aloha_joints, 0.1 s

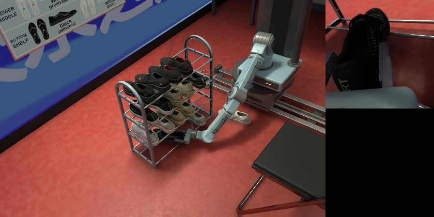R joints -9 117 -46 33 -78 68 -54, 710 -220 84, 37 -93 -4, -93 -37 1, 70. Torso joints 12. Base. Camera 1738 741 1593, -51 -54 -67, -66 75 -10
[-0.155, 2.044, -0.798, 0.569, -1.355, 1.181, -0.940, 0.97, 0.012, 0.000, 0.000, 0.000]

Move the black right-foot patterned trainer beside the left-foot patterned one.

[-0.201, 2.025, -0.789, 0.644, -1.352, 1.168, -0.899, 0.97, 0.012, 0.000, 0.000, 0.000]
